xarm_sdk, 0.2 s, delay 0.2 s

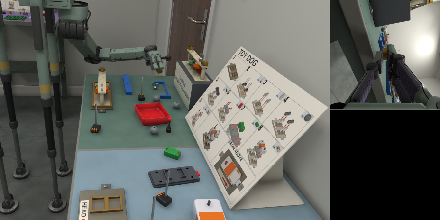R 613 -130 24, 1 -100 0, -19 0 98, 8. Base. Camera 366 -1424 497, 20 86 -46, 98 -17 10
arm.set_servo_cartesian([613.4, -130.1, 23.7, 90.2, -10.8, 0.3])
arm.set_gripper_position(59)
base.move(0.0, 0.0, 0.0)

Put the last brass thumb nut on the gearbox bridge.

arm.set_servo_cartesian([613.1, -128.2, 29.4, 89.9, -32.3, 0.5])
arm.set_gripper_position(0)
base.move(-0.1, 0.0, 0.0)
